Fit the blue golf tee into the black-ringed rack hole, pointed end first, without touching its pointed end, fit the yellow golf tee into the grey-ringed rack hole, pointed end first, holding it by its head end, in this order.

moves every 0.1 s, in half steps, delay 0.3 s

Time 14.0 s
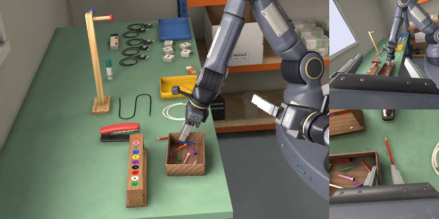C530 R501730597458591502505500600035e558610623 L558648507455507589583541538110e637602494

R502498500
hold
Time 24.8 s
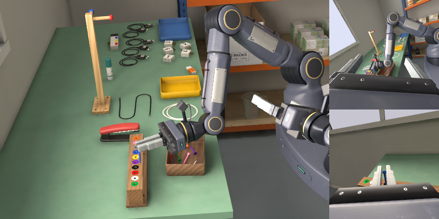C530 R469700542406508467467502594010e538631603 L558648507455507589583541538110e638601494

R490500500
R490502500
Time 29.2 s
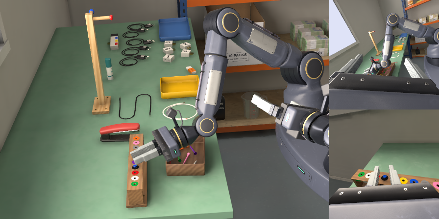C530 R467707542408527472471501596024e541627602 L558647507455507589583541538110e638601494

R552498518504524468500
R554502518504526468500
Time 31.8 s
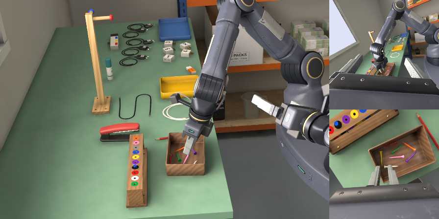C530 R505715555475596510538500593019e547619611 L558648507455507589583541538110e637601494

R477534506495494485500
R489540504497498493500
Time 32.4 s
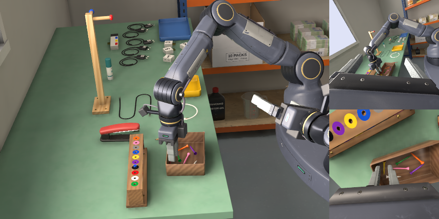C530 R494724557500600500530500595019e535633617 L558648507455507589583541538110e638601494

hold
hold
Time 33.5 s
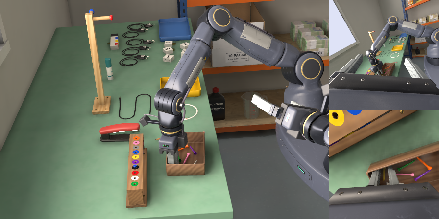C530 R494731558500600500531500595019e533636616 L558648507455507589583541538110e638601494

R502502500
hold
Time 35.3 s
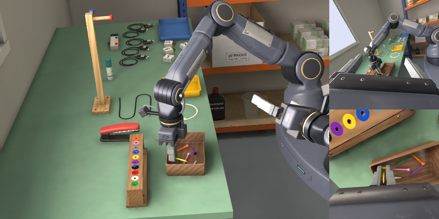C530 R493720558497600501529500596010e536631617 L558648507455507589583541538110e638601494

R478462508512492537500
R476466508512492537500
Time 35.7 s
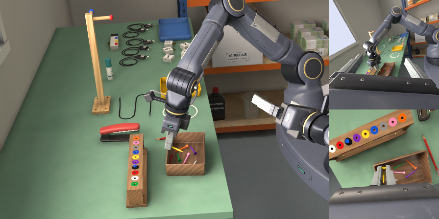C530 R490711559472596509524498597010e544622614 L558648507455507589583541538110e637601494

R476474510510490536500
R478476508510490536500
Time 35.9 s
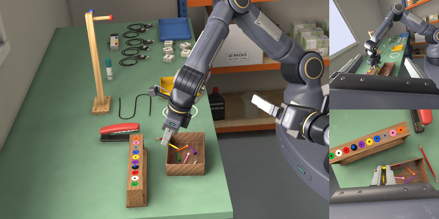C530 R487708559462592511522497597010e545621614 L558648507455507589583541538110e637601494

R478478508510490536500
R478480510508490536500
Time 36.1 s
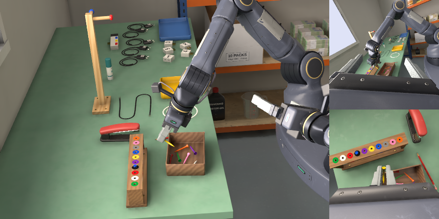C530 R485705560450586513519496598010e548618613 L558648507455507589583541538110e637601494

R477484512507490538500
R477486512507490538500
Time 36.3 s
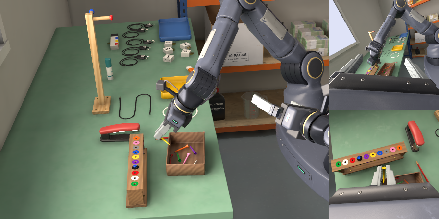C530 R482703561439578514516495599010e550616611 L558648507455507589583541538110e637601494

R480488511508490536500
R482490511505490538500
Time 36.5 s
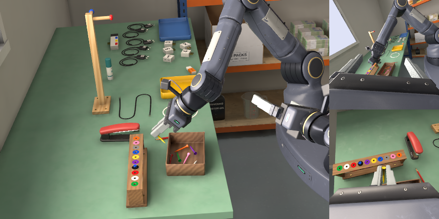C530 R479701562428568513513494599010e552615610 L558648507455507589583541538110e637601494

R482492511505490538500
R482494511505490538500
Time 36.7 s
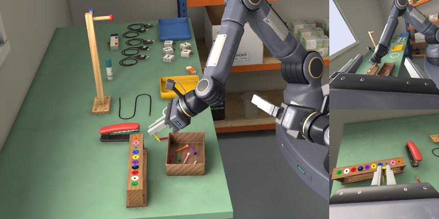C530 R477700563419558512510493599010e553615608 L558648507455507589583541538110e637601494

R482496511505488538500
R484500511503488537500
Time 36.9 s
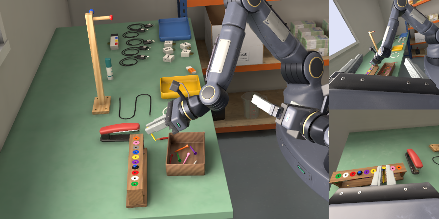C530 R474699564410543510507492599010e552616605 L558648507455507589583541538110e637601494

R483506513503488537500
R486510512502490535500
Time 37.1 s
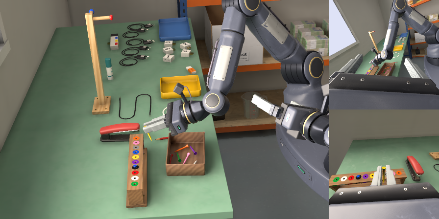C530 R473699565406534508505491600010e551617604 L558648507455507589583541538110e637601494

R488516510502492523500
R491518506
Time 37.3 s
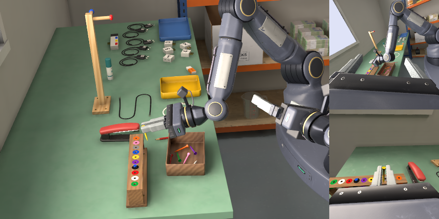C530 R470699566402517503501490600010e547622601 L558648507455507589583541538110e637601494

R495512505500500502500
R500504502
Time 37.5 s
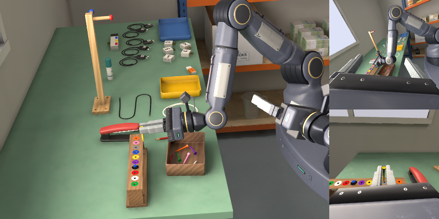C530 R469701567400510500499490600010e545624600 L558648507455507589583541538110e637601494

hold
hold
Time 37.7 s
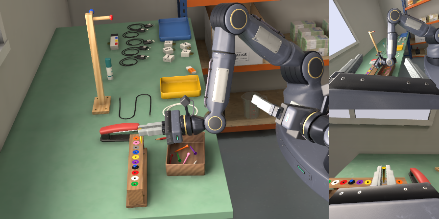C530 R468703567400508499498490599010e542627599 L558648507455507589583541538110e638601494

hold
R498500502
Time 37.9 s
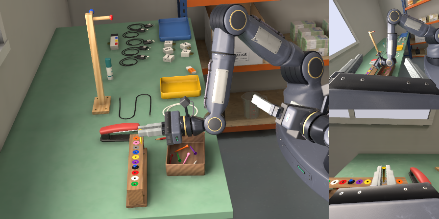C530 R468703567400508500499490599010e542628598 L558648507455507589583541538110e638601494

R491500502
R489502502
R491502502
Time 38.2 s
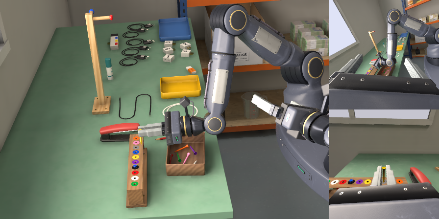C530 R468703567400508500499490599010e542628598 L558648507455507589583541538110e638601494

R491502502
R489502502
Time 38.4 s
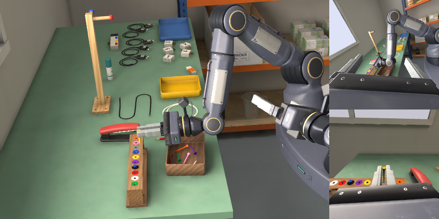C530 R466703567400507500499490599010e541629598 L558648507455507589583541538110e637601494

R489502502
R491504502
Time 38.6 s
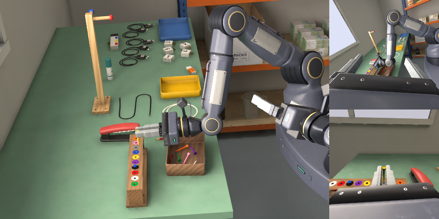C530 R466704567400508500499490599010e541629598 L558648507455507589583541538110e637601494

R495504503
R500506502
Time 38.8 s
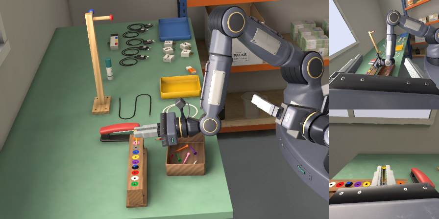C530 R464704567400508500499490599010e540629598 L558648507455507589583541538110e637601494

R502508500
R502510500
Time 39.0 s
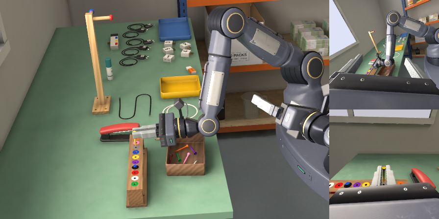C530 R463705567400508500499490599010e540630598 L558648507455507589583541538110e637601494

R502508502
R502510502
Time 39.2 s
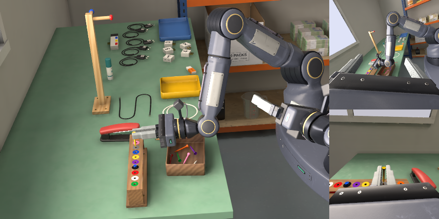C530 R463706567400508500499490599010e539631598 L558648507455507589583541538110e638601494

R502510502
R502510500
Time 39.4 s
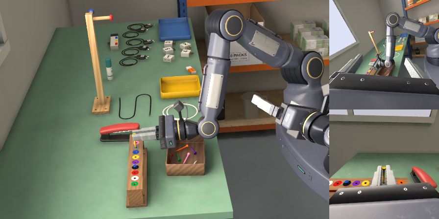C530 R463707567400508500499490599010e539632598 L558648507455507589583541538110e638601494

R502508500
R502508502
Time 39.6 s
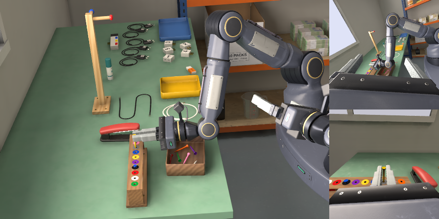C530 R463708567400508500499490599010e538632598 L558648507455507589583541538110e638601494

R502508502501500492500
R502510502501500486500
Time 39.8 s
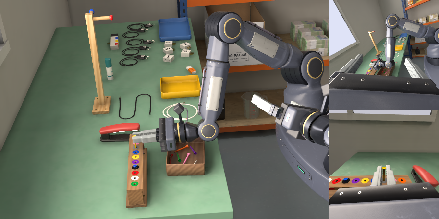C530 R463709567400508500499490599010e538634597 L558648507455507589583541538110e638601494

R502510500501500486500
R504510503500500488500
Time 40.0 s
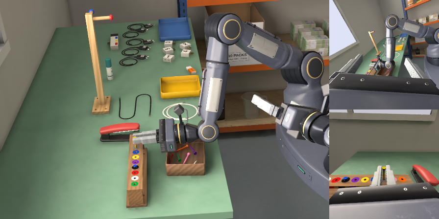C530 R463710567400509500499489599010e538634597 L558648507455507589583541538110e638601494

R502510502501500486500
R504510503499500484500
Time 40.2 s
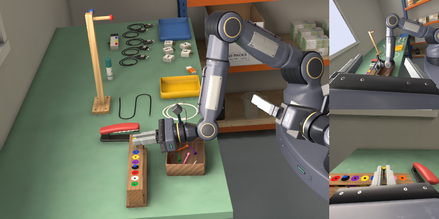C530 R463711567401515500498489599010e538633598 L558648507455507589583541538110e638601494

R502508500501500484500
R504508501500500488500
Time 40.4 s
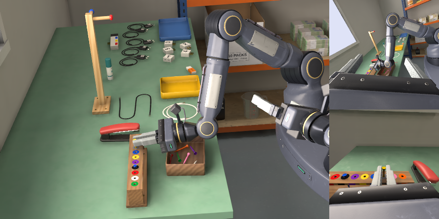C530 R463712567402518500498489599010e538632599 L558648507455507589583541538110e638601494

hold
hold
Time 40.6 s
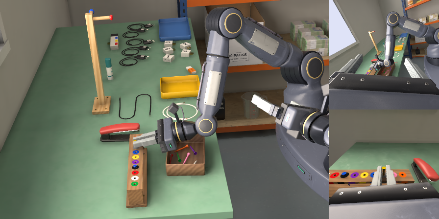C530 R463714567403525500497489599010e539630601 L558648507455507589583541538110e637601494

hold
R502498502500500500508
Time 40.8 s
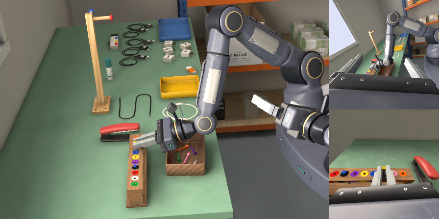C530 R464714567404528500497489599010e539630601 L558648507455507589583541538110e637601494

hold
hold
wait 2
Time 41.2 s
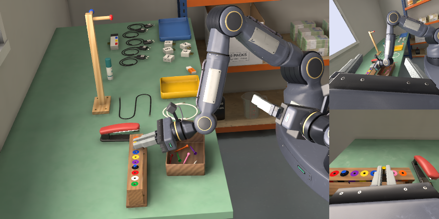C530 R464714567404528500497489599010e539630601 L558648507455507589583541538110e637601494

hold
R500486500500500500540
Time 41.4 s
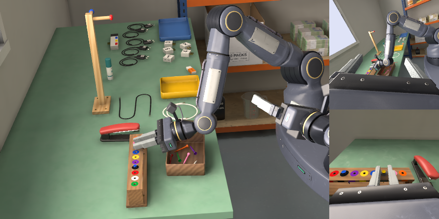C530 R464714567404528500497489599018e539630601 L558648507455507589583541538110e638601494

R504470501498500498540
R522440502498500489540e545444522
R542418504495502481540
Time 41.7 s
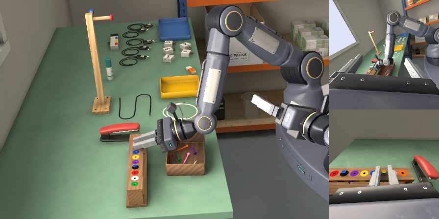C530 R464714567404528500497489599024e539630601 L558648507455507589583541538110e638601494

R565412502493506472540
R581428501492506468535
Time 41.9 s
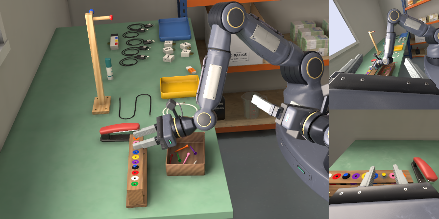C530 R464710567404529500497490599053e541628602 L558648507455507589583541538110e637601494

R594442499492504466500
R602452500492504464500
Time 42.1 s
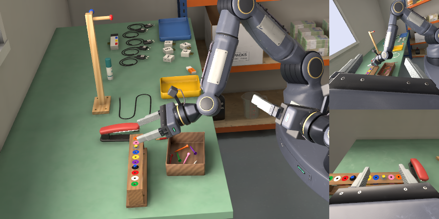C530 R469701568407537500497492600082e548619606 L558648507455507589583541538110e638601494

R585476501493502470500
R563496501494502479500
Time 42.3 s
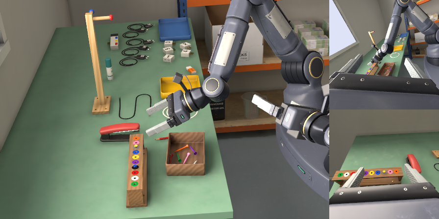C530 R479694567412548501498495600109e557611611 L558648507455507589583541538110e637601494

R536504503498502487500
hold
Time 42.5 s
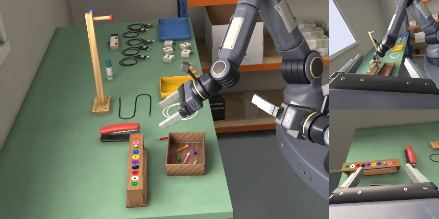C530 R489689567419558500499498600109e566606618 L558648507455507589583541538110e637601494

R502500502500500498500
hold
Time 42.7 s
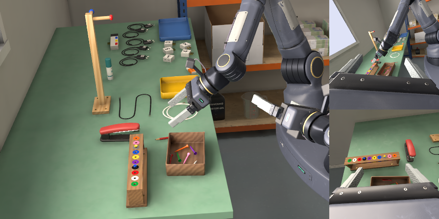C530 R495689567423563499499500600109e570604621 L558648507455507589583541538110e637601494

hold
hold
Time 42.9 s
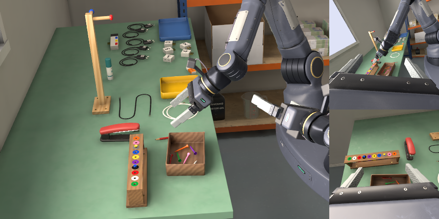C530 R495690567424564499499500600109e570604621 L558648507455507589583541538110e637601494

hold
hold
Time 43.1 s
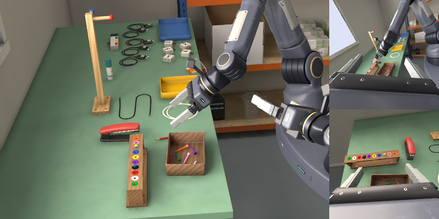C530 R495690567424565499499500600109e570604622 L558648507455507589583541538110e637601494

hold
hold
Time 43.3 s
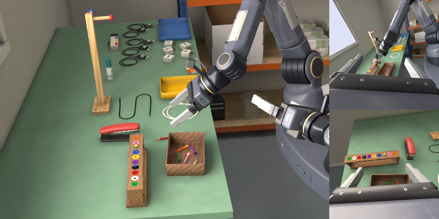C530 R495690567424565499499500600109e570604622 L558648507455507589583541538110e637601494

hold
hold
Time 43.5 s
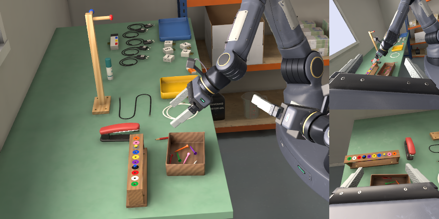C530 R495690567424565499499500600109e570604622 L558648507455507589583541538110e637601494

hold
hold
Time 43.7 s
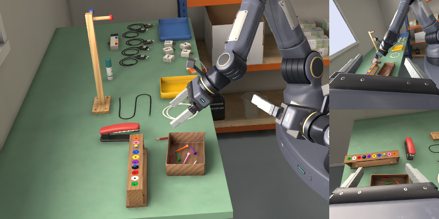C530 R495690567424565499499500600109e570604622 L558648507455507589583541538110e637601494

done
